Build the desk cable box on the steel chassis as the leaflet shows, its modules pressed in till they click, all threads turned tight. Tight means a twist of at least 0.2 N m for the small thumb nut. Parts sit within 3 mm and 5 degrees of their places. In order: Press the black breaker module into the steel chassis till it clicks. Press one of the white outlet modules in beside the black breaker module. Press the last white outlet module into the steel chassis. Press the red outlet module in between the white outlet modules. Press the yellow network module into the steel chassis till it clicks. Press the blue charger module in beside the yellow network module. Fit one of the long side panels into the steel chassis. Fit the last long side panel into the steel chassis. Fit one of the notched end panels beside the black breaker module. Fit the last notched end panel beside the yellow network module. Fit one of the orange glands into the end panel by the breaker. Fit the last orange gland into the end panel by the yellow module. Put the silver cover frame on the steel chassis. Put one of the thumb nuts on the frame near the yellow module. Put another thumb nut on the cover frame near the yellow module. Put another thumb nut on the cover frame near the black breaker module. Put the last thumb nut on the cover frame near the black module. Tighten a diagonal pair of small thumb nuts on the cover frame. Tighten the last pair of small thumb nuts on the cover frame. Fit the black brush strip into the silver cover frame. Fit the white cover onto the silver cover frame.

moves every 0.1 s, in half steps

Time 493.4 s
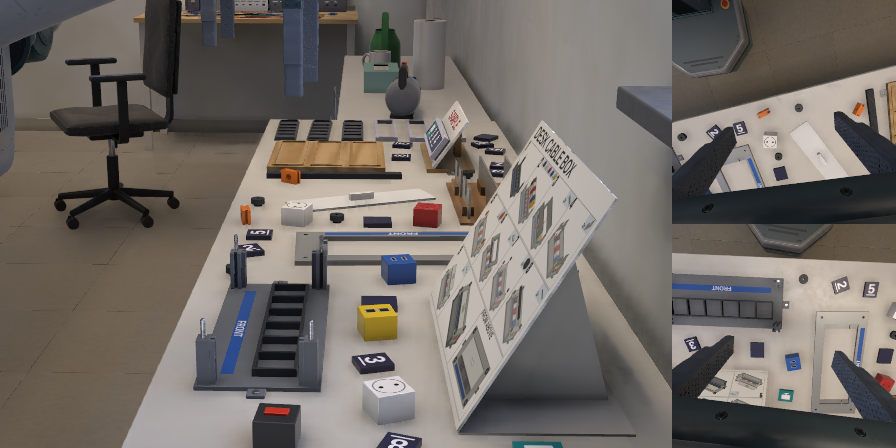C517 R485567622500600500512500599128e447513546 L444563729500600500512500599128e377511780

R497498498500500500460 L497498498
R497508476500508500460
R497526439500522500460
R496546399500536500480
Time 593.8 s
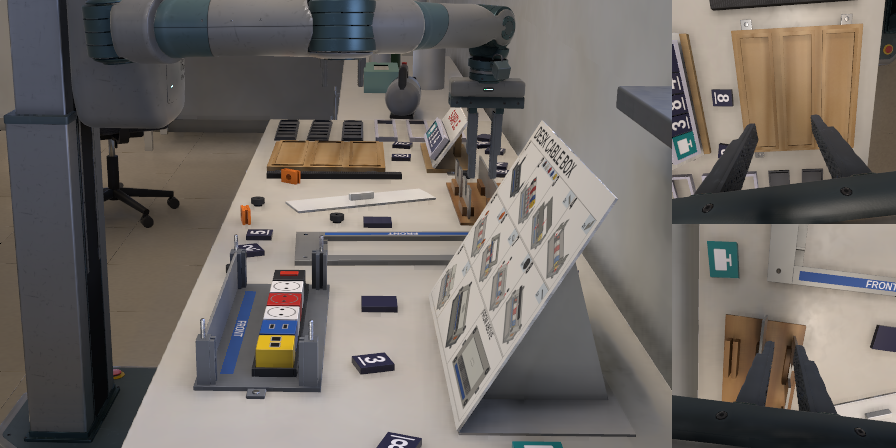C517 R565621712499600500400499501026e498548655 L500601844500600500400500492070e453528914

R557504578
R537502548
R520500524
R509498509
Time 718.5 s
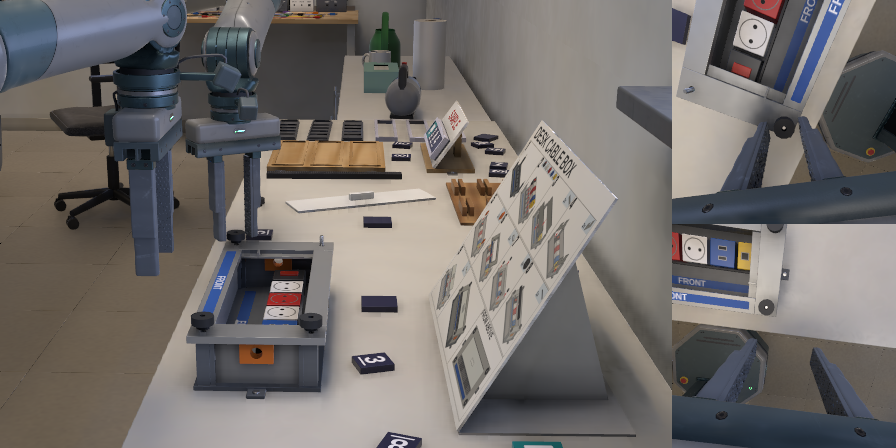C517 R448601525500600500497500400070e399539456 L461621618500600500412500452038e459529700

L496430568500542500500
L497448611500558500500e454482610
L495478641500568500508e442504636
L495506661500572500500e431526652
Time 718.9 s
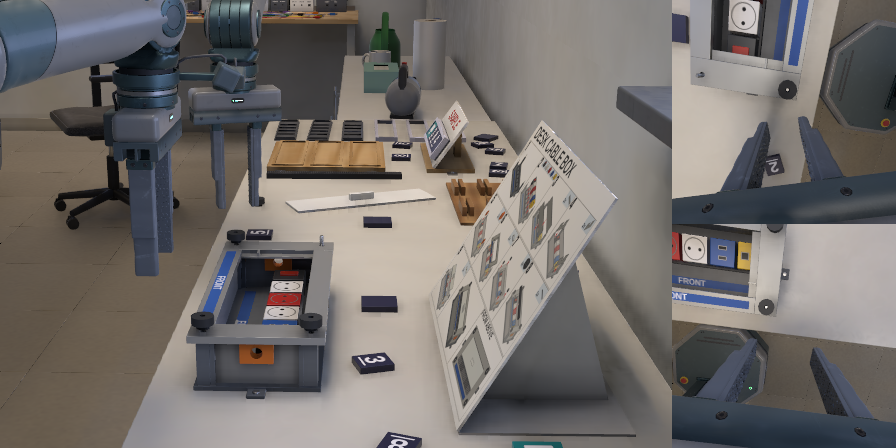C517 R448601525500600501497501400070e399539456 L461613632500600500403500477038e453525715

L494520667500574500500e421536652
L494526667502574501500e411542648
L494526667502574501500e402542641
L495526669502574501500e392544634
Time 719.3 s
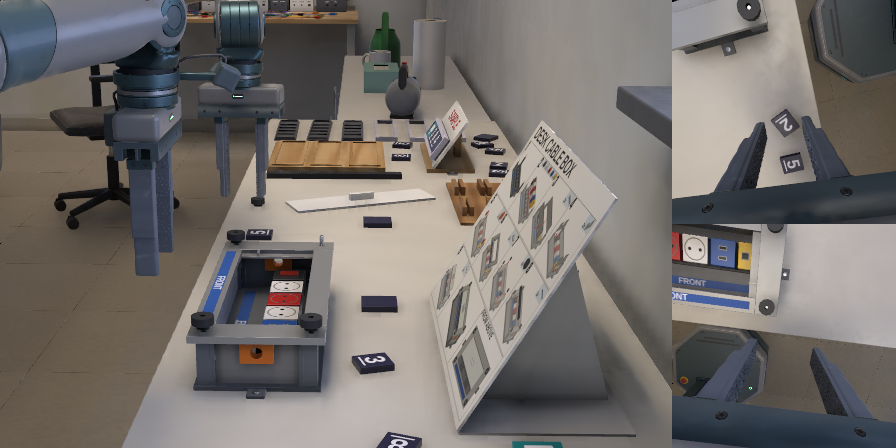C517 R448601525500600501497501400070e399539456 L460616658500600499401500517046e439531739

L494526670502574501500e383542626
L494526670500572500500e377542614
L495526669501572498500
L495524669501574498500
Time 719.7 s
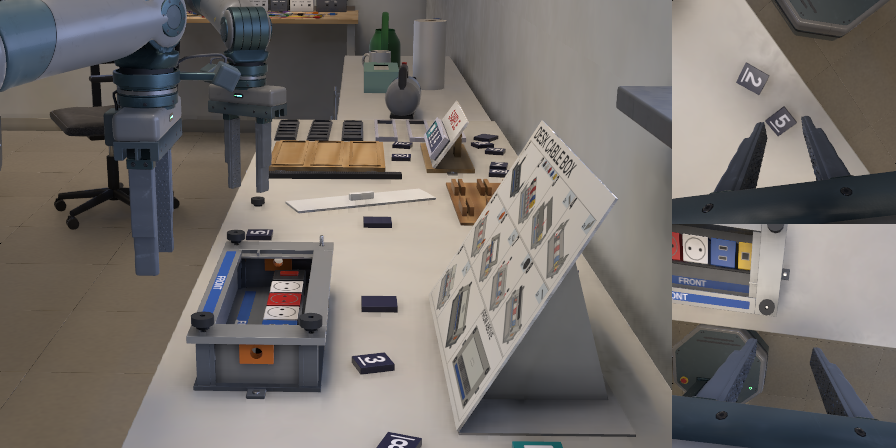C517 R448600525500600501497501400070e399539456 L460620682500600499413500550046e419538759

L494526667503574500500
L494526667503574500500
L494526667503574500500
L493524662503572500500e395528543
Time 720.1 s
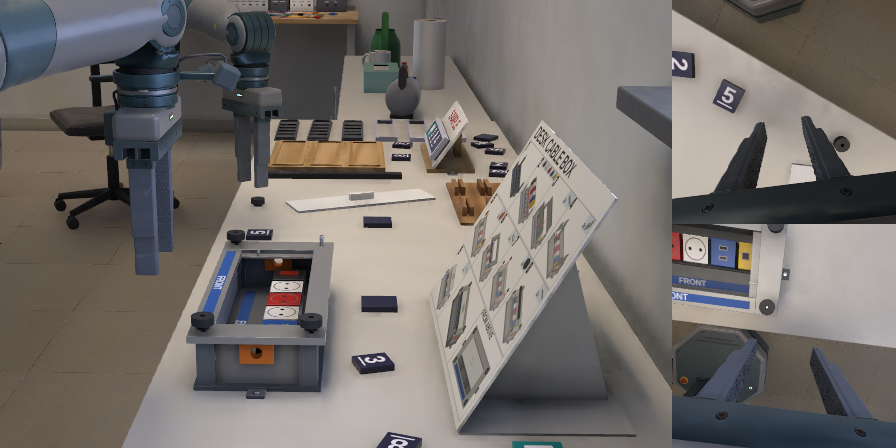C517 R448600525500600500497500400070e399539456 L459625711500600499444501583046e399546771

L495522651501566498500
L496516623501554498500
L497512591503542500500
L498508558503528500500
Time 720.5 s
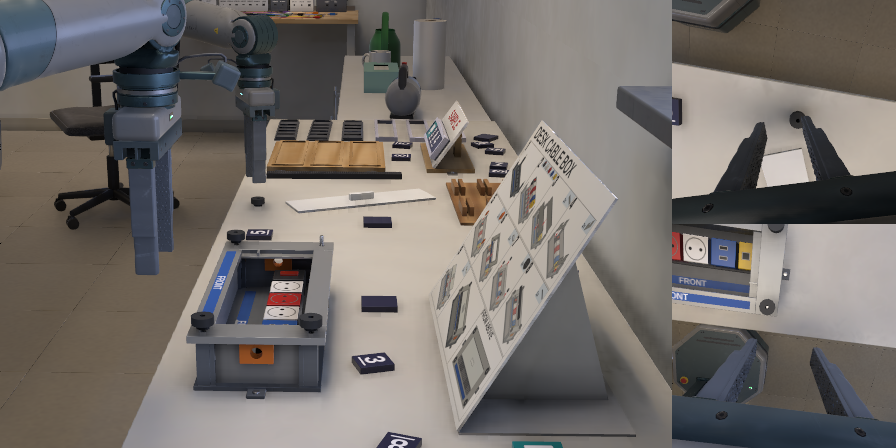C517 R448600525500600500497500400070e399539456 L459628733500600499473501596046e386549776

L498504533
hold
hold
hold
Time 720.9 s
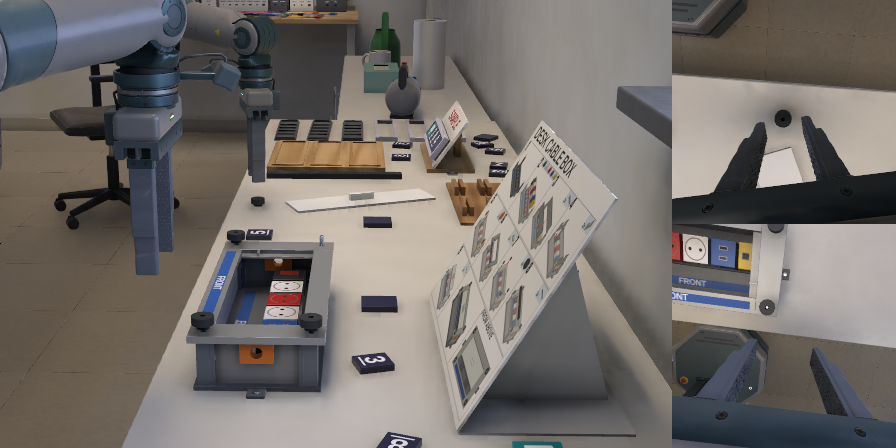C517 R448600525500600500497500400070e399539456 L459629737500600500479500598046e384550776

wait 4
L500496497
hold
hold
L500498497
hold
hold
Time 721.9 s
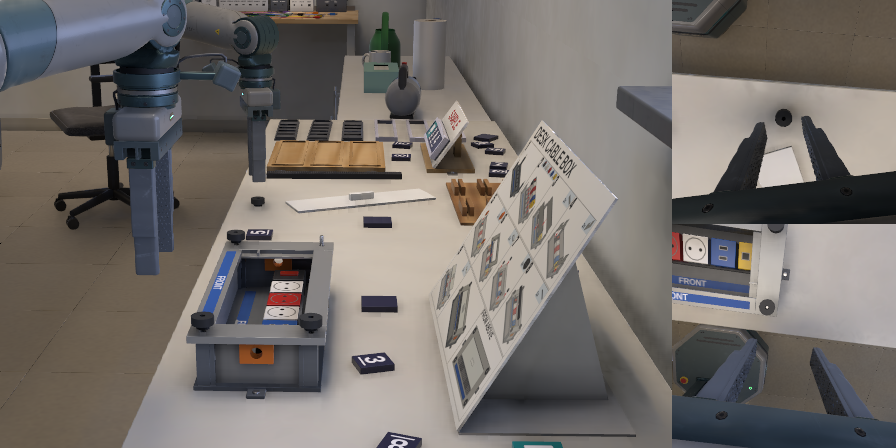C517 R448600525500600500497500400070e399539456 L459629737500600500479500598046e385550776

hold
L498528499500502500500
L498558499500504500500
L500574500
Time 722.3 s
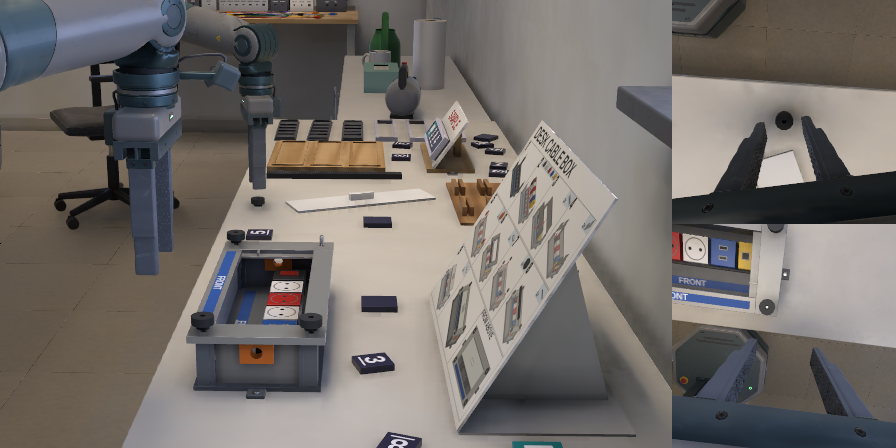C517 R448600525500600500497500400070e399539456 L459634736500600500480500598046e385550776

L500570500
L500546500
hold
hold
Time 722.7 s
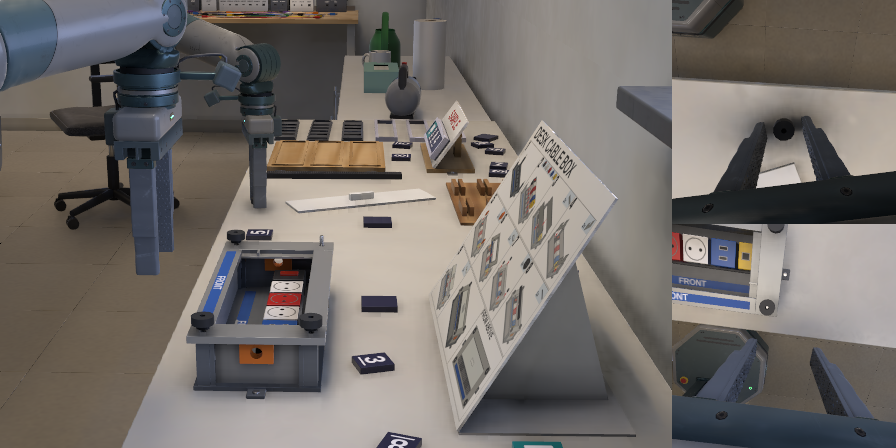C517 R448600525500600500497500400070e399539456 L459641737500600500481500598046e387552776

hold
hold
L497498500500500500460
L497498500500500500460
L497498500500500500460
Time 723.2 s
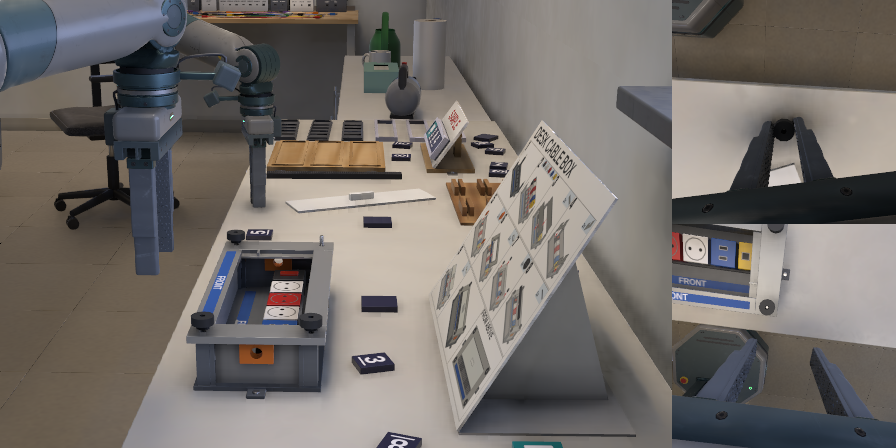C517 R448600525500600500497500400070e399539456 L459641737500600500481500598026e387552776

L498498499
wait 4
L498474499
L499448494
L505416472500502500500e511474495
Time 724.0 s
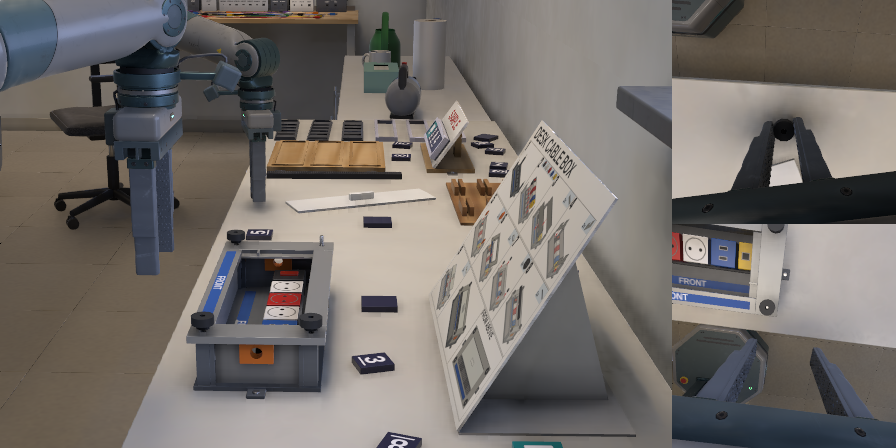C517 R448600525500600500497500400070e399539456 L460637736500600500481500598025e386552776

L515402442500504500500
L525412403500508500500
L534434370502508501500
L538456350502508501500
